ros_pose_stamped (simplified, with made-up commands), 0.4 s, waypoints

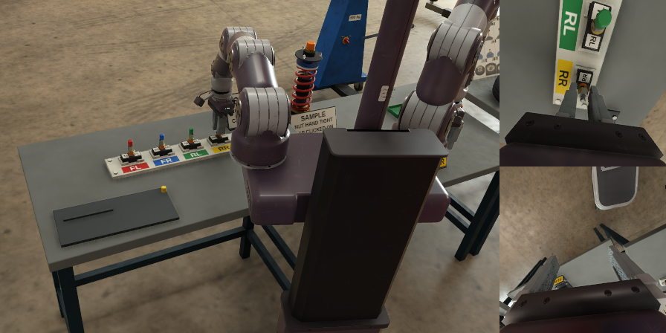R 269 -366 229, 0 0 -100, 0 100 0, 94. L 580 226 68, 0 0 -100, 93 37 0, 24. Base. Camera -859 378 1013, 78 -15 -60, -12 -99 9
right_pose: {position: {x: 0.2694, y: -0.3661, z: 0.2286}, orientation: {x: 0.000, y: -1.000, z: 0.000, w: 0.001}}
right_gripper: {position: 0.0940}
left_pose: {position: {x: 0.5797, y: 0.2265, z: 0.0679}, orientation: {x: -0.559, y: -0.829, z: 0.000, w: 0.001}}
left_gripper: {position: 0.0235}
base: {forward: 0.0000, left: 0.0000, turn_left: 0.000}

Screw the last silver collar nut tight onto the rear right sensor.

right_pose: {position: {x: 0.2696, y: -0.3659, z: 0.2286}, orientation: {x: 0.000, y: -1.000, z: 0.000, w: 0.001}}
left_pose: {position: {x: 0.5790, y: 0.2273, z: 0.0680}, orientation: {x: -0.123, y: -0.992, z: 0.000, w: 0.002}}
base: {forward: 0.0001, left: 0.0003, turn_left: 0.000}
